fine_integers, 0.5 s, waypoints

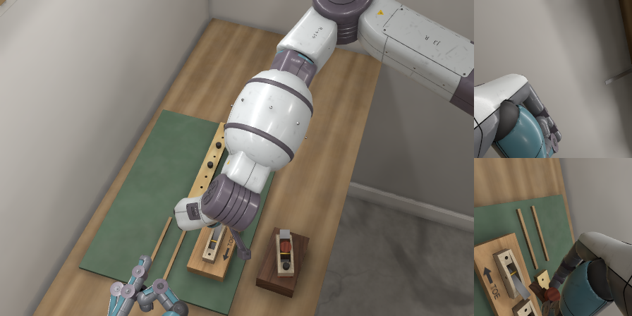R 625 -46 154, -5 -62 -78, 88 34 -32, 9, tips 22 39 153, 24 79 155, 9 56 78. L 603 222 433, 34 -93 18, -94 -34 -1, 0, tips 29 -54 100, 26 -60 154, 8 -54 93. Base. Camera 369 444 1130, 22 -54 -81, -92 -38 1
62546,-4583,15394,14156,23111,-8427,868,2187,3862,15274,2360,7904,15493,887,5637,7809,60286,22161,43296,13032,-9232,15668,0,2942,-5436,9982,2575,-5995,15372,826,-5435,9293,0,0,0

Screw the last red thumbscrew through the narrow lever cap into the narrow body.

62083,-3739,12640,13317,22503,-9611,0,2397,5146,14987,2533,6531,15066,888,5639,7800,60270,22161,43231,13042,-9232,15655,0,2945,-5477,9971,2566,-5965,15392,845,-5472,9309,-9,-7,0
